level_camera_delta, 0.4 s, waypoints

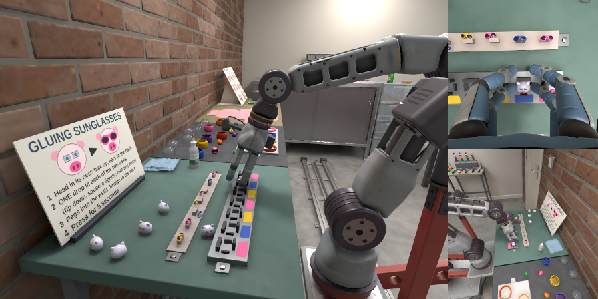R 38 296 652, -32 95 6, 17 0 98, 19, tips 18 -17 146, 18 18 146, -18 20 148, -18 -21 147. Camera 332, 0 32 95, 100 -1 0

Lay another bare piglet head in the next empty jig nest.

R500501500500500500487t500505498i500493497m500489496r500510496
